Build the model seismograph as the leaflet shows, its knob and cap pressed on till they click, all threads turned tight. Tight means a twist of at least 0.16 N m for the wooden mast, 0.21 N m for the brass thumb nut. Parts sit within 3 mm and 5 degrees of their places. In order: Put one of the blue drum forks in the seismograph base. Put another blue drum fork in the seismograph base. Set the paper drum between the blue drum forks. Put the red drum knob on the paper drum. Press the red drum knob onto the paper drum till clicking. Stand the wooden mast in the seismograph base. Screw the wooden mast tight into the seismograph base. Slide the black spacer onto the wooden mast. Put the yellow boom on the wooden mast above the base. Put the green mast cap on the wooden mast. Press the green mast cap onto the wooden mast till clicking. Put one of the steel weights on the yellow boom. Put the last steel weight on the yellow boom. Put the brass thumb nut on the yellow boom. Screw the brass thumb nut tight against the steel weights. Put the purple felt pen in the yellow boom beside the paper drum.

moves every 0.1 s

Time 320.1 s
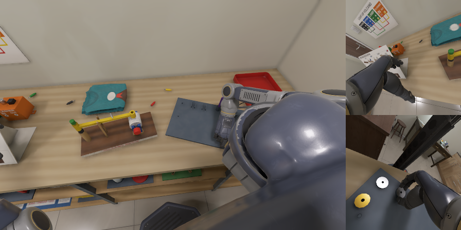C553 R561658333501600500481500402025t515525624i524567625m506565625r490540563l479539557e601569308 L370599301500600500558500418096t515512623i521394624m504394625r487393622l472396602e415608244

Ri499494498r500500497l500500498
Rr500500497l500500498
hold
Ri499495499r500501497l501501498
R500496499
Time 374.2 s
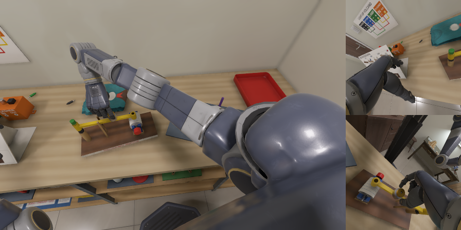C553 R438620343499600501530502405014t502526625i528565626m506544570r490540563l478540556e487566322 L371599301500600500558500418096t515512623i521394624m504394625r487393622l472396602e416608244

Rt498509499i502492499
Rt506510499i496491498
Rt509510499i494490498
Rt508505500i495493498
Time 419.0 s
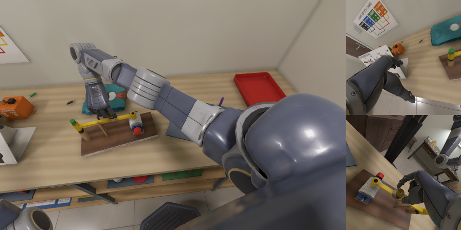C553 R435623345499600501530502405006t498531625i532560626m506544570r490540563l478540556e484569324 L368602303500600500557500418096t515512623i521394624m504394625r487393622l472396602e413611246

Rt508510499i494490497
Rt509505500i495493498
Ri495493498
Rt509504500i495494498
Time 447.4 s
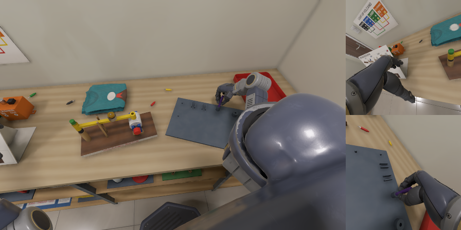C553 R561646383500600500451500587004t515536624i524555625m506555626r490541560l479541554e564622292 L368601304500600500557500418096t515512623i521394624m504394625r487393622l472396602e412610246

R495470497500499500500
R486466495500496500500r500501499
R474465491500494500500
R461471487500492500500
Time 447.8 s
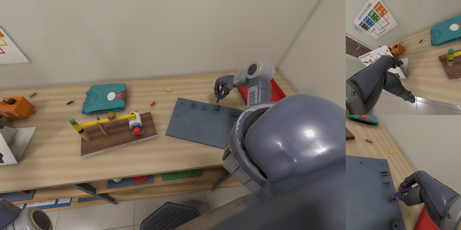C553 R557629379500600500446500584004t515536624i524555625m506555626r490542559l478541553e569617293 L370599301500600500558500418096t515512623i521394624m504394625r487393622l472396602e415608244

R450478484500489500500t500507498i499496499m500496498r500500499l500500499
R445482483500488500500
R445483482499488500500t500508498r500501498e495498510
R445484482499488501500l501500499e496496513
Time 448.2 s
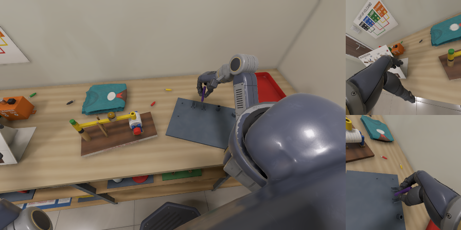C553 R534621372501600500432501573004t515536624i524555626m506555625r490542557l478541552e566617297 L370599301500600500558500418096t515512623i521394624m504394625r487393622l472396602e415607244

R445484483500488501500
R445483483500488500500i499496498
R445483483500488500500
R445484482500487500500
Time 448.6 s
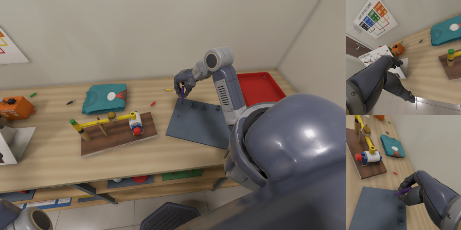C553 R509613365501600500420501559004t515536624i524555625m506555625r490543556l479541552e562614305 L370599301500600500558500418096t515512623i521394624m504394625r487393622l472396602e415608244

R446484482500488501500
R446483483500488501500e484485529
R446483483500488500500e481482531
R446483483500488500500e476481529
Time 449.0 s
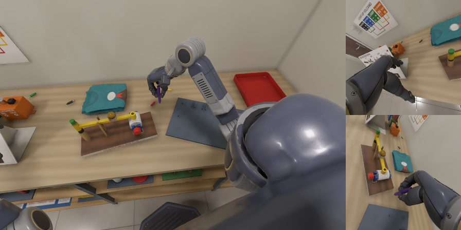C553 R483609359502600500410501544004t515536624i524555625m506555625r490543556l479541552e553610320 L368602304500600500557500418096t515512623i521394624m504394625r487393622l472396602e412611246

R447485483500488501500e472481525
R452490484500490501500e473485519
R459497486500491501500
R471509490500494500500
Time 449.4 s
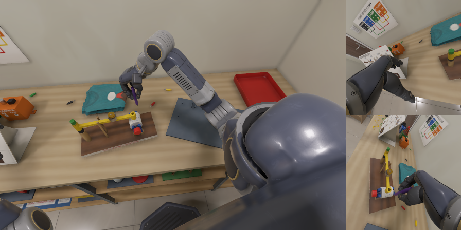C553 R463602351502600500404502528004t515536624i524555625m506555625r490543556l479541552e543601327 L370599301500600500558500418096t515512623i521394624m504394625r487393622l472396602e415608244

R483519494500496500500
R493519497500498501500
R499514498
R501508499
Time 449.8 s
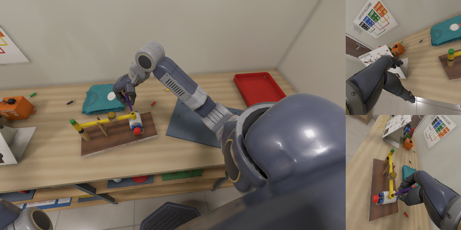C553 R458610349501600499403502524004t515536624i524555625m506555625r490543556l479541552e542604324 L371599301500600500558500418096t515512623i521394624m504394625r487393622l472396602e415608244

R501504499
hold
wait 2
R501500499
hold
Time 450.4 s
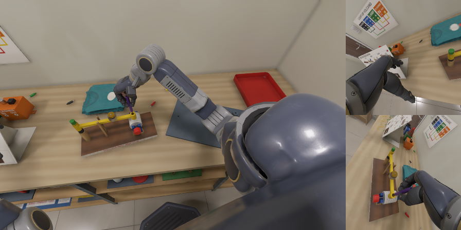C553 R458611349501600500403501524004t515536624i524555625m506555625r490543556l479541552e542605323 L370599301500600500558500418096t515512623i521394624m504394625r487393622l472396602e415608244

hold
hold
R501503499502500502500
R501507499503500503500
R501508499502500502500
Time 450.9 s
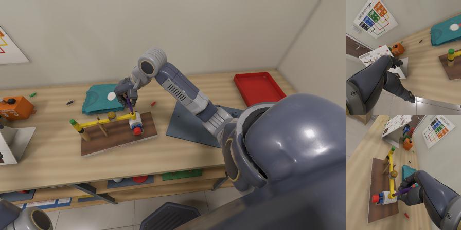C553 R458613349499600502403498524004t515536624i524555625m506555625r490543556l479541552e543607321 L370599301500600500558500418096t515512623i521394624m504394625r487393622l472396602e415608244

R501508499
R501506499
R500504499
hold
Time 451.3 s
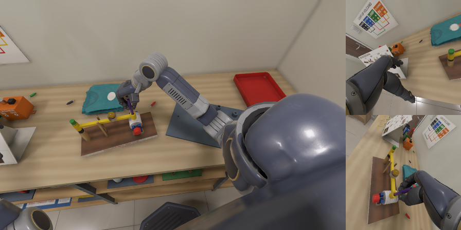C553 R458616349498600502403498524004t515536624i524555625m506555625r490543556l479541552e544609319 L370599301500600500558500418096t515512623i521394624m504394625r487393622l472396602e415608244

hold
R501499499
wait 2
R501503499503500502500
R501507499505500503500
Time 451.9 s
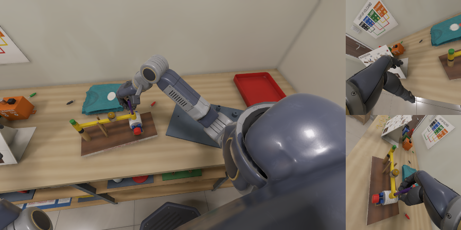C553 R458617349496600505403495524004t515536624i524555625m506555625r490543556l479541552e544610318 L370599301500600500558500418096t515512623i521394624m504394625r487393622l472396602e415608244

R501508499
R500508500
R500508502
R499506504
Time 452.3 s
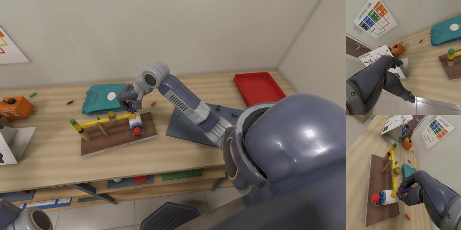C553 R458621350496600507403494524004t515536624i524555625m506555625r490543556l479541552e545612315 L370599301500600500558500418096t515512623i521394624m504394625r487393622l472396602e415608244

R499504504
R499502502
hold
hold
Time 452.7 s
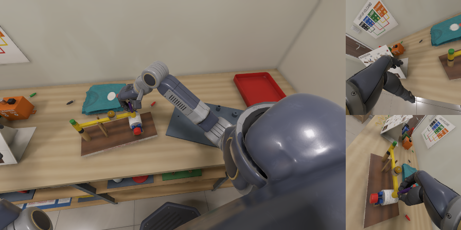C553 R457622351496600507403494524004t515536624i524555625m506555625r490543556l479541552e545612315 L370599301500600500558500418096t515512623i521394624m504394625r487393622l472396602e415608244

hold
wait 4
R501501499
R501503498
hold
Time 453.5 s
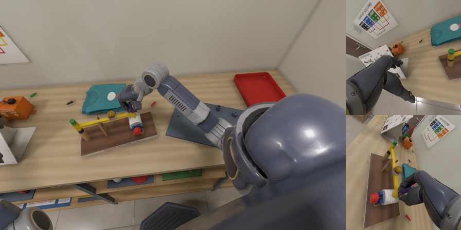C553 R458623351496600507403494524004t515536624i524555625m506555625r490543556l479541552e545612314 L370599301500600500558500418096t515512623i521394624m504394625r487393622l472396602e415608244

hold
R501500499
hold
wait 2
Rt500504499i500498500m500498499
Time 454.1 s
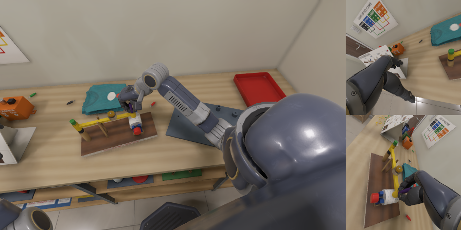C553 R458623351496600507403494524004t515536624i524555625m506555625r490543556l479541552e545613314 L370599301500600500558500418096t515512623i521394624m504394625r487393622l472396602e415608244

Rt500501500i500499500m500499500
Rt500498500i500501500m500501500
Rt500497500i500503500m500503500
Rt500496500i500504500m500504500
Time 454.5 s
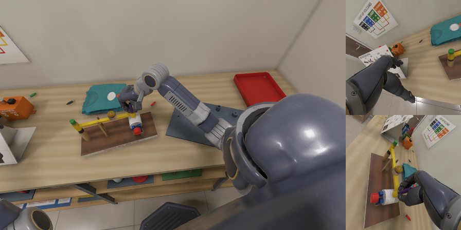C553 R458623351496600507403494524008t515534625i524557625m506557626r490543556l479541552e545613314 L370599301500600500558500418096t515512623i521394624m504394625r487393622l472396602e415608244

Rt500493500i500509500m500509500r500499502l500499502
Rt500489500i500513500m500513500r500498504l500499504
Rr500499503l500499503
Rr500497504l501498503
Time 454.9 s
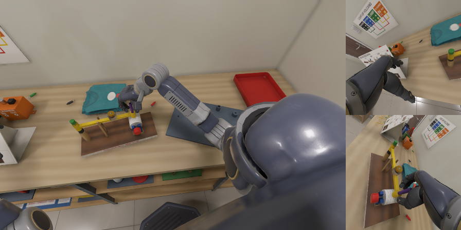C553 R458623351496600507403494524031t515524625i524569625m506570626r490541560l478540555e545613314 L370599301500600500558500418096t515512623i521394624m504394625r487393622l472396602e415608244

Rr500498504l501498503
hold
Rr500500502l500500502
Rr500500502
hold
Rr500501501l500501501
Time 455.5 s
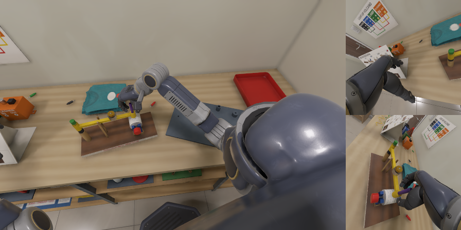C553 R458623351496600507403494524034t515522625i524571626m506571626r490540565l478539559e545613314 L370599301500600500558500418096t515512623i521394624m504394625r487393622l472396602e415608244

Rr500501501
hold
R501496499t500493500i499508500m500508500
R501490499t500484500i499516500m500516500
R500483499t500484500i500516500m500516500
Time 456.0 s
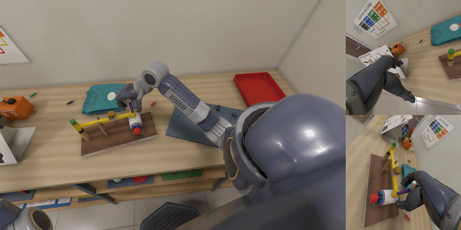C553 R458620351496600507403494524056t515511625i523583626m507583626r490540566l478539559e545612315 L370599301500600500558500418096t515512623i521394624m504394625r487393622l472396602e415608244

R500477499e498488515
R500471498e498485518
R501465496e495482520
R502464491
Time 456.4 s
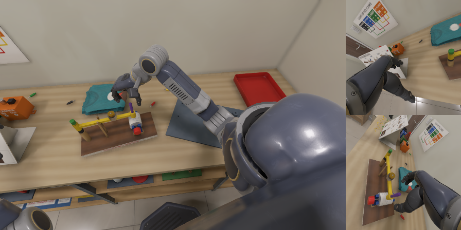C553 R458606350496600507403494524069t515505625i524589626m507589626r490540566l478539559e543606322 L370599301500600500558500418096t515512623i521394624m504394625r487393622l472396602e415608244

R503467483
R503472478
R503479479
R502485483
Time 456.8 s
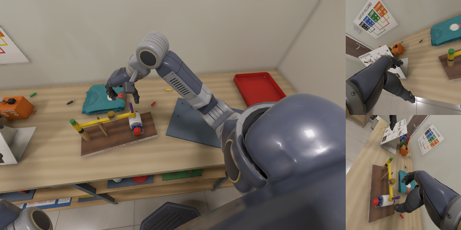C553 R459596342496600507403494524069t515505625i524589626m507589626r490540566l478539559e541601327 L370599301500600500558500418096t515512623i521394624m504394625r487393622l472396602e415608244

R502490488
R502493493
R501496495
R501498497
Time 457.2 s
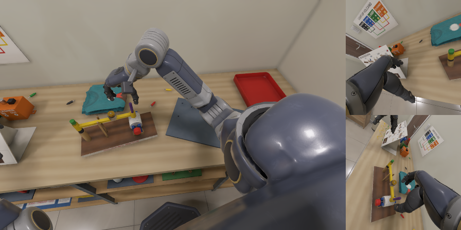C553 R459593339496600507403494524069t515505625i524589626m507589626r490540566l478539559e540599328 L370599301500600500558500418096t515512623i521394624m504394625r487393622l472396602e415608244

hold
R501499499
hold
hold
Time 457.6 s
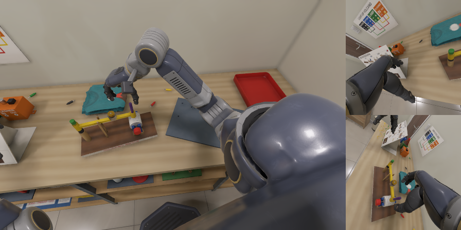C553 R459593339496600507403494524069t515505625i524589626m507589626r490540566l478539559e540599328 L370599301500600500558500418096t515512623i521394624m504394625r487393622l472396602e415608244

hold
hold
hold
hold
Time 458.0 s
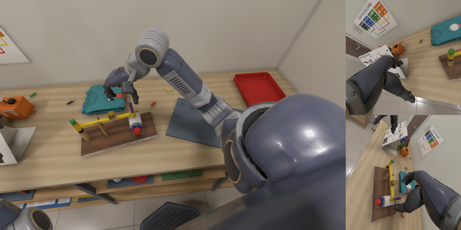C553 R459593339496600507403494524069t515505625i524589626m507589626r490540566l478539559e540599328 L370599301500600500558500418096t515512623i521394624m504394625r487393622l472396602e415608244

done
